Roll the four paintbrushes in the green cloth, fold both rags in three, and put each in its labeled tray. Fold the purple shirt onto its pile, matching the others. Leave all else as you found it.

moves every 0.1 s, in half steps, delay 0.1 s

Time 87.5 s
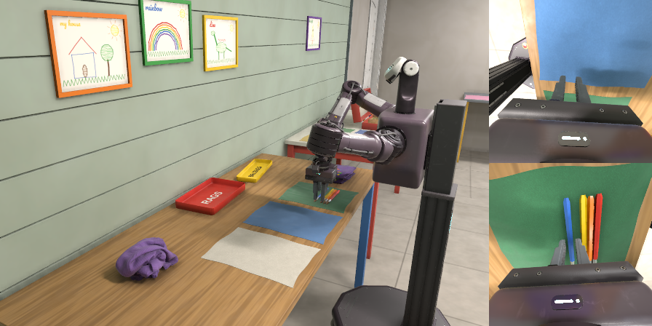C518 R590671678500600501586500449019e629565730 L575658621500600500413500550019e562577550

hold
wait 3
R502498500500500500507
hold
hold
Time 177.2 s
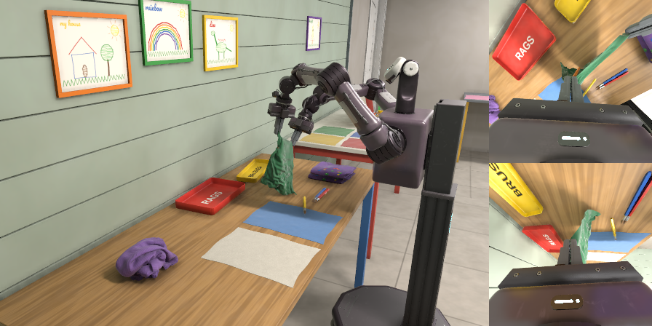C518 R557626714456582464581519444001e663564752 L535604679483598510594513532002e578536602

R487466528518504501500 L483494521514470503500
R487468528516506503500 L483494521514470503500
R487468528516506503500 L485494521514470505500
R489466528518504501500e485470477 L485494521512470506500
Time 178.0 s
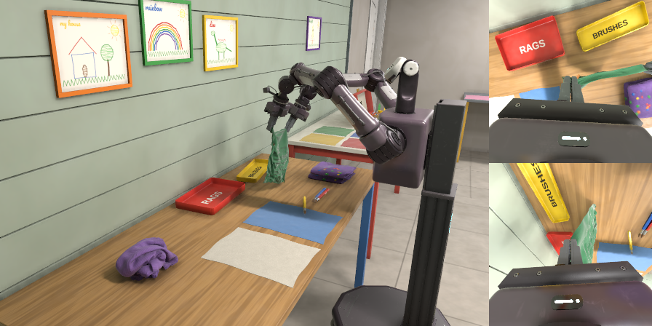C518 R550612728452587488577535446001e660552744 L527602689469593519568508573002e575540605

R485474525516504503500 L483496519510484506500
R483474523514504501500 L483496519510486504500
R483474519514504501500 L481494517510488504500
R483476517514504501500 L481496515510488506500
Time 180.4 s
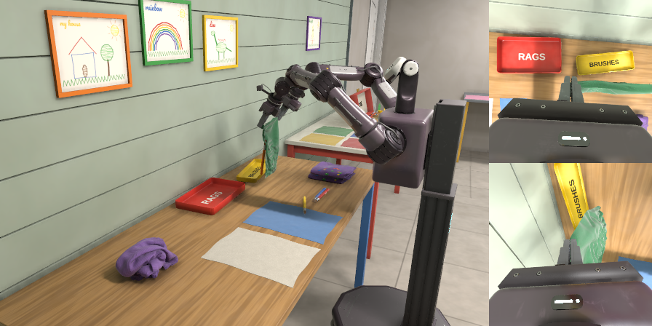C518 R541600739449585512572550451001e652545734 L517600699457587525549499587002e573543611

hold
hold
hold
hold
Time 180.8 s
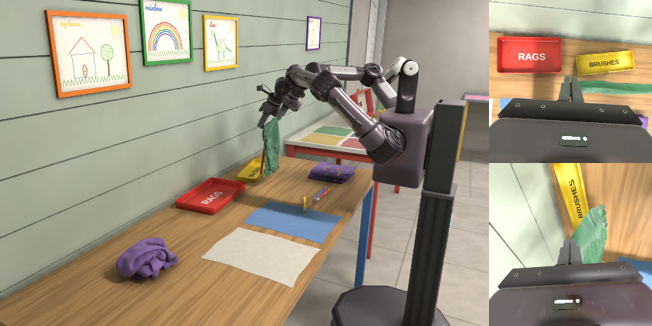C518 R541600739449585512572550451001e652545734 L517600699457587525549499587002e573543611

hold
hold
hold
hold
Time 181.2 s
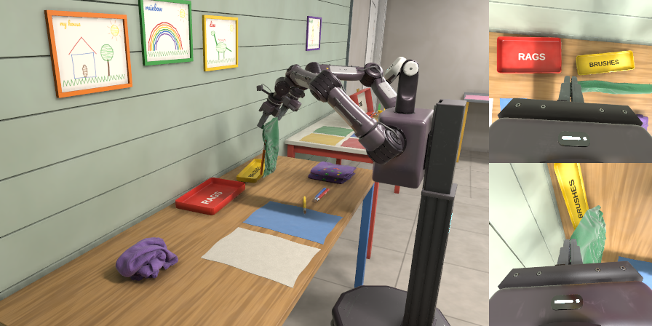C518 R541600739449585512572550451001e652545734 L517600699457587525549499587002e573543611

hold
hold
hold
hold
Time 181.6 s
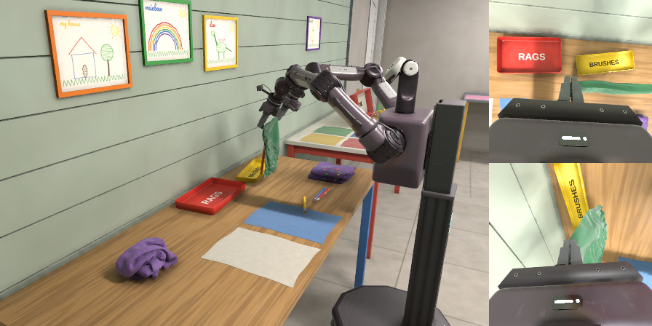C518 R541600739449585512572550451001e652545734 L517600699457587525549499587002e573543611

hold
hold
R494520502504500502500 L492520502502500502500
R486542509506502502500e480514501 L484542507
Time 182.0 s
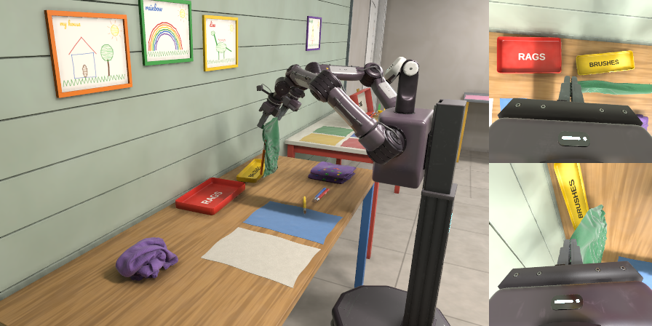C518 R541600739449585512572550451001e652545734 L517601699456586525549499587002e573543611

R484552511506502502500e478516501 L484554507502500502500
R490550504506500502500 L490552504504500504500
R502550498 L500548498
R510546494 L510546494
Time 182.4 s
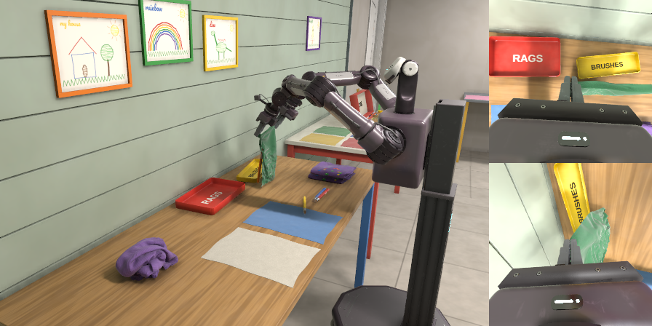C518 R538612741449584516571552453001e650548735 L514612701455585527549499587002e569548611

R518546489 L518546489
R522546487 L521546485
R525546483 L525546483
R529544481e506508512 L529546481
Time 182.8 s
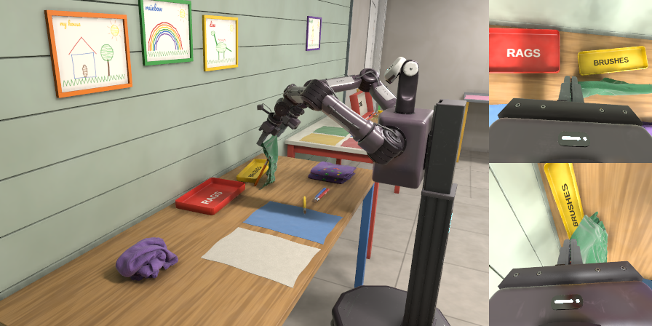C518 R541623739448584516571553453001e651551739 L517623699454585527549498587002e565551608

R533542479 L531542479
R533540479 L533540477
R533540479 L533540479
R533542481 L533542479
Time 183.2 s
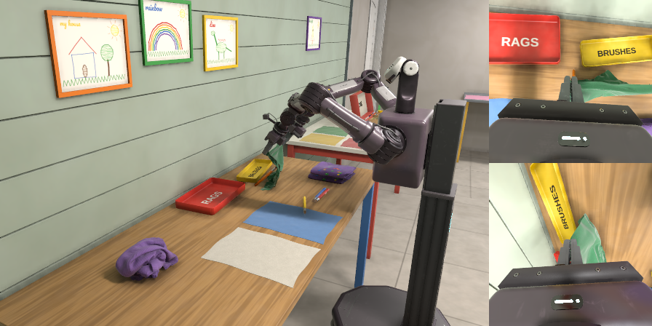C518 R548632735448584516571553453001e654553742 L524633694455585527549498587002e563553604

R535542479 L535542479
R535540479e505528520 L535540477
R537538477e505530520 L535538475
R539540477 L537540475
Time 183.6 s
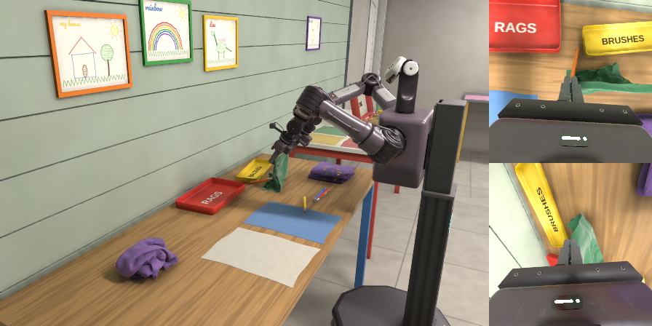C518 R555641731448584516571553453001e656557746 L531642690455585527549498587002e561555602

R539538475 L539540475
R539538475 L539538475
R539538475 L539538475e498508506
R539538475 L539538475
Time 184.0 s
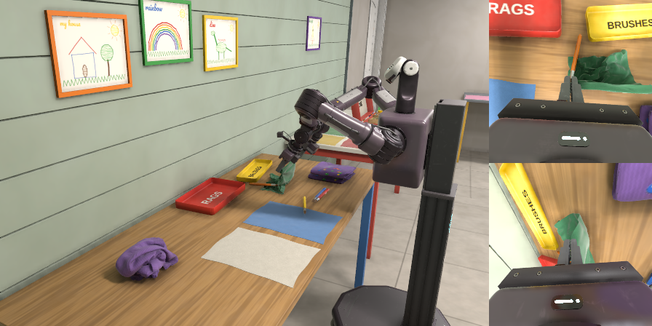C518 R564650725448584516571553453001e658561749 L540651685455585527549498587002e559558601

R539536475 L539536477
R539536477e501530514 L539536475
R539536477e501532514 L539534475
R537534477e496524508 L537534477
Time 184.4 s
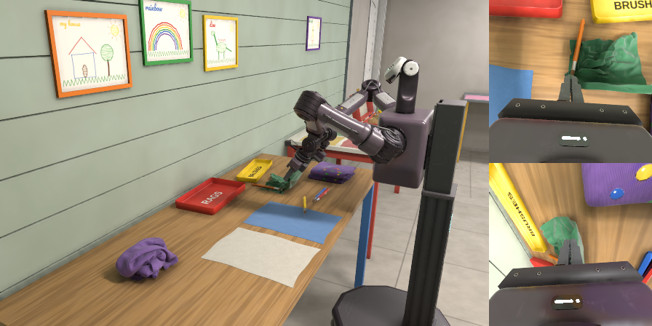C518 R572659720448584516571553453001e659566752 L548659680455585527549498587002e558560602

R537532477 L537532477
R537530477 L535530477
R535528477 L535530477
R533528479e496524506 L533528479
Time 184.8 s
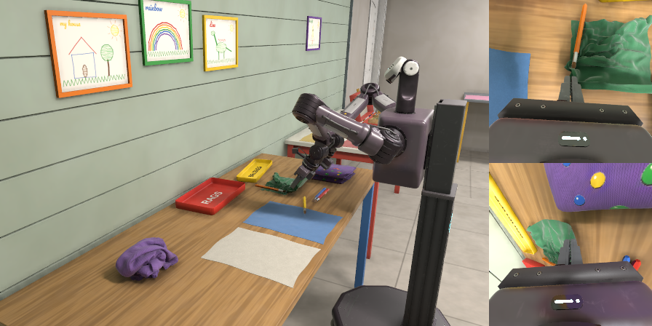C518 R580666716448584516571553453001e659570753 L556666675455585527549498587002e557562604

R529524481e500532510 L529524481
R527520483e500526508 L527522483
R523518485e494518502 L525518483
R519516485 L521516485
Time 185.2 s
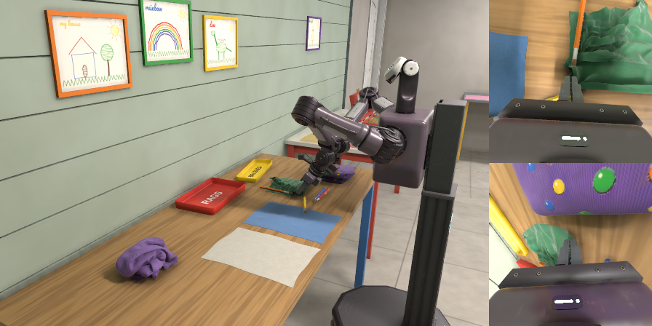C518 R587671712448584516571553453001e659575755 L562672671455585527549498587002e557565608

R512508490 L512508490
hold
hold
hold
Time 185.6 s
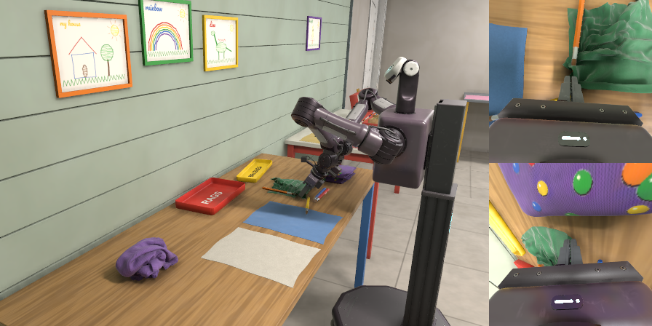C518 R589673711448584516571553453001e659577755 L564674670455585527549498587002e557567609

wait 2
L502498500
hold
L502500500
hold
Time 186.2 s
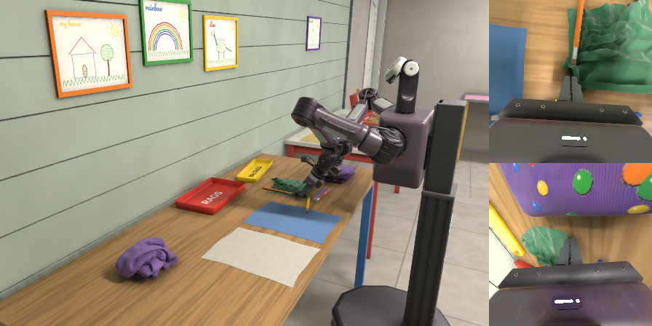C518 R589673711448584516571553453001e659577755 L564673670455585527549499587002e557567609

hold
R502498498502500500528
hold
hold
hold
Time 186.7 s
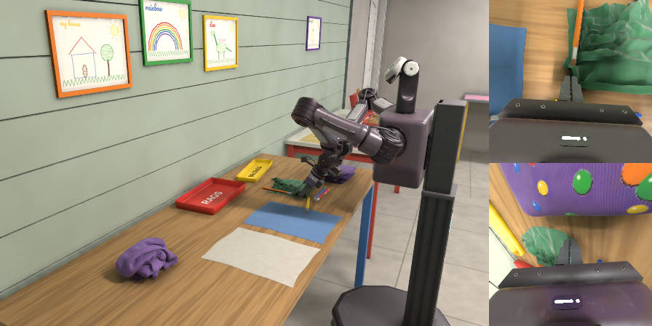C518 R589673711448584517571553453009e658576755 L564674670455585527549498587002e557567609

hold
hold
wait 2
R500486500500496492500
R498472502499490484500
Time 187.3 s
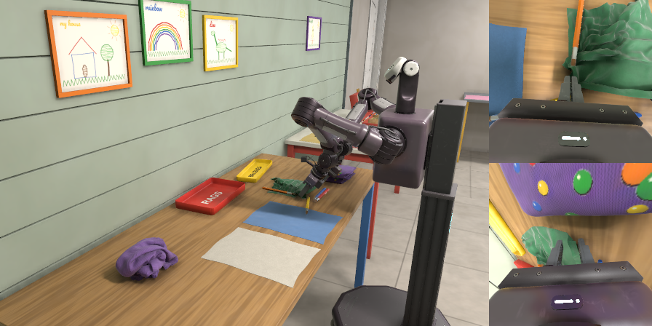C518 R589673711448584517571553453029e658576755 L564674670455585527549498587002e557567609

R494460502501484478500
R494456504501480474500
R490460500503478476500
R486468499503474480500
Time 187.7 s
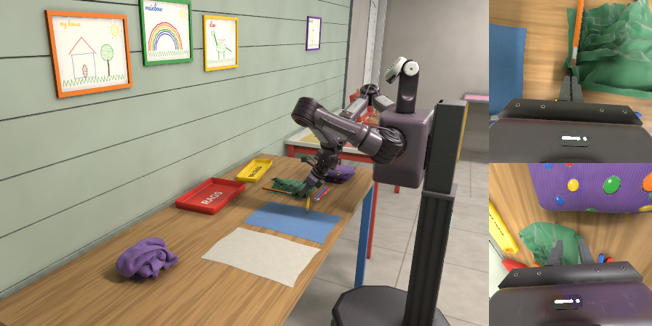C518 R588666712460591512583541462029e659570753 L564674670455585527549498587002e557567609

R482480499503470484500
R478488497504468488500e482486489
R476492497504466490500e480488487
R476494497504466492500e480492487
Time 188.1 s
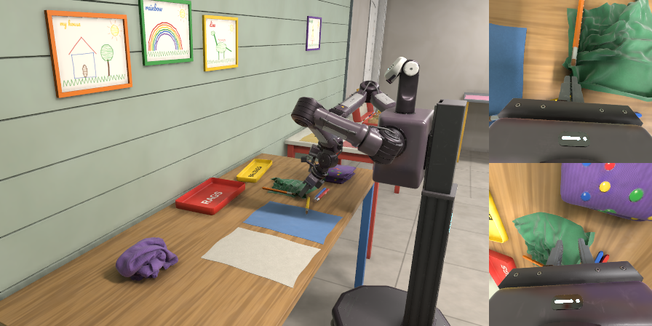C518 R584661711470595507594530483029e656566751 L564674670455585527549498587002e557567610

R478494497504466492500
R478492495504466490500
R478492495504466490500
R478492497504466490500
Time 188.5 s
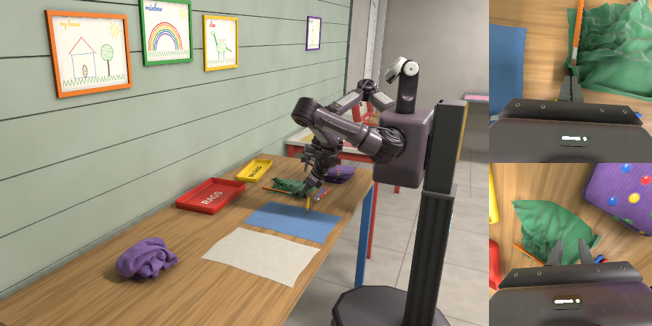C518 R578660711476597503597523509029e651564748 L564674670455585527549498587002e557567609

R478492497504466490500
R478492497504466492500
R478492499502466492500
R478492499502466490500
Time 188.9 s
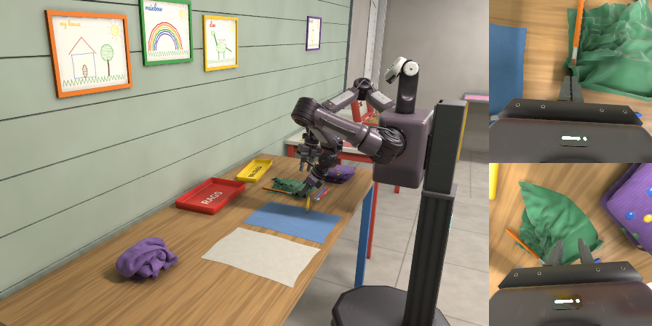C518 R573658710483599500592516535029e646562743 L564674670455585527549498587002e557567609

R478492499504466490500e465486467
R478492497504466492500
R478490497504468492500
R480492499504468490500
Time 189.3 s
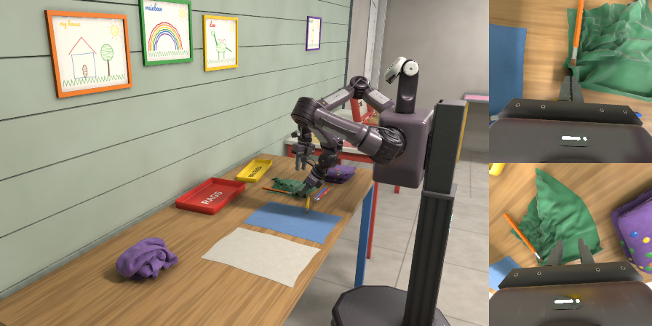C518 R568657710491600498581508558029e639560737 L564674670455585527549498587002e557567610

R480492499504468492500
R482494499504472494500
R486496501502478494500
R490496500502484496500 L502498500
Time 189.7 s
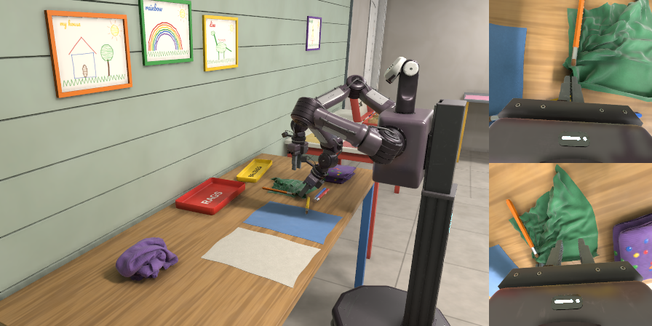C518 R563655710498600500565501576029e633558730 L564674670455585527549498587002e557567610

R496496500502492498500
hold
hold
hold
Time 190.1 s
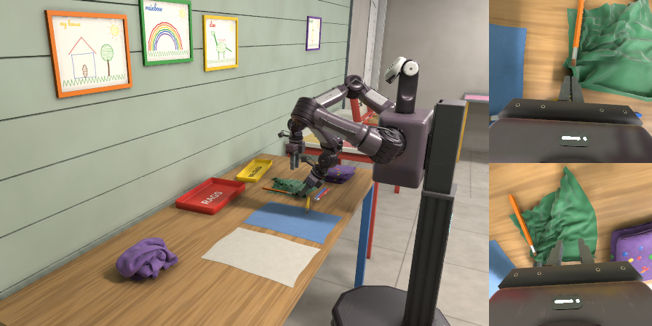C518 R561655710500600501559499581029e630558727 L564674670455585527549498587002e557567610

hold
hold
R504500500
hold
R502500500
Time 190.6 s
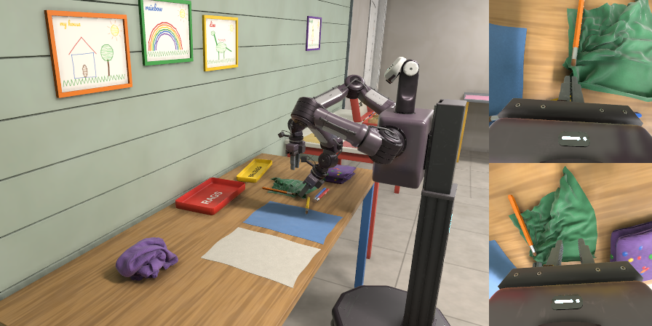C518 R561655710500600501559499581029e631558727 L564674670455585527549498587002e557567610

hold
hold
hold
L504500498 B501500500
L508500496 B503500500
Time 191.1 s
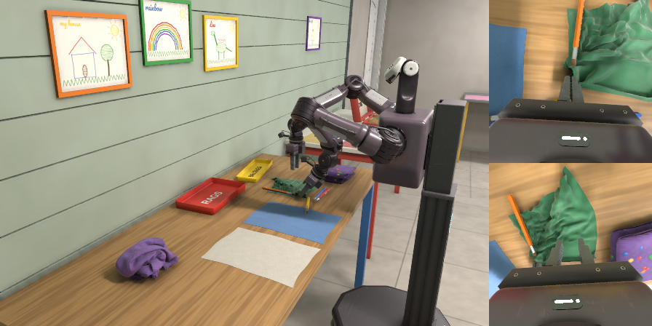C518 R561655710500600501559499580029e631558727 L564674670455585527549498587002e557567610

L512498494 B506500500
L516498491 B508500500
L518500489 B510500500
L522500487 B512500500
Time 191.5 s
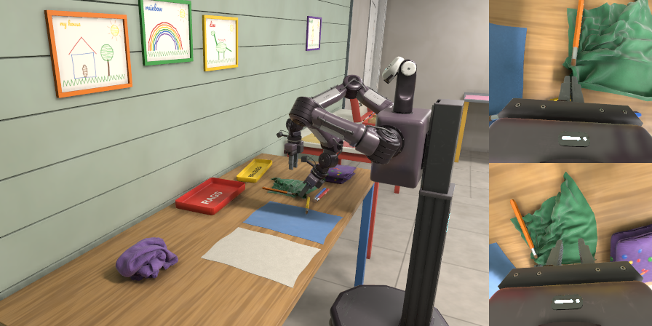C518 R559655712500600501559499580029e629558728 L564673670455585527549498587002e555566611

L525498485 B514500500
L527500483e509496518 B514500500
L527500483 B515500500
L527498483 B515500500
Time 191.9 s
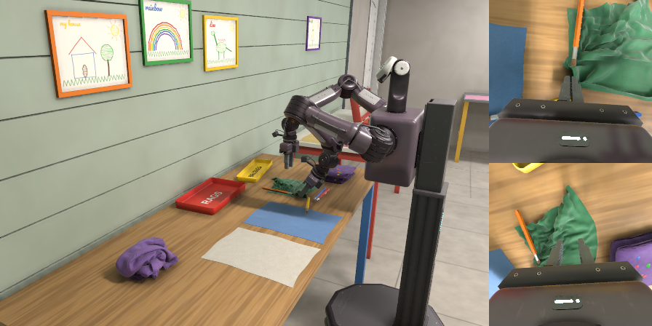C518 R554655715500600501559499580029e624558731 L564674670455585527549498587002e552566617

L527498483 B515500500
L527500483 B514500500
L525500485 B514500500
L524500487 B513500500
